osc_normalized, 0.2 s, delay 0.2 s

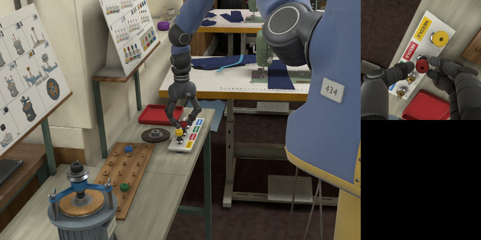R -9 -820 81, 0 0 -100, 91 -42 0, 27, tips 0 -25 176, 15 26 177, -15 24 177. Base. Camera 1062 539 936, -55 -71 -44, -78 63 -4

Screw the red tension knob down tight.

[0.001, -0.006, -0.003, 0.004, 0.004, 0.618, 0.58, 0.000, -0.004, 0.006, 0.000, 0.005, 0.007, 0.000, 0.006, 0.001, 0.000, 0.000, 0.000]
